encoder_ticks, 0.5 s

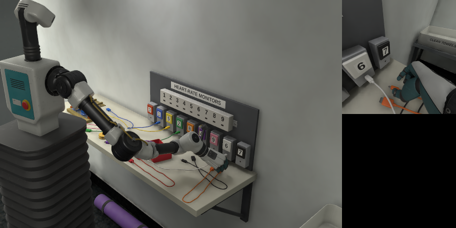R joints -3 49 70 7 -44 111, 413 -688 901, 53 -1 -85, -2 -100 0, 13, tips 15 27 125, 15 67 126, 6 44 74, -10 40 66, -21 39 60. Torso joints 445. Base. Camera -994 -1232 1829, 79 46 -41, 51 -86 1
2017,2606,2845,2133,1552,3307,13,15,27,125,15,67,126,6,44,74,-10,40,66,-21,39,60,445,0,0,2048

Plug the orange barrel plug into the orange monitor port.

2051,2559,2784,2091,1590,3292,13,15,27,125,14,66,125,6,44,74,-10,41,66,-21,40,60,445,0,0,2048
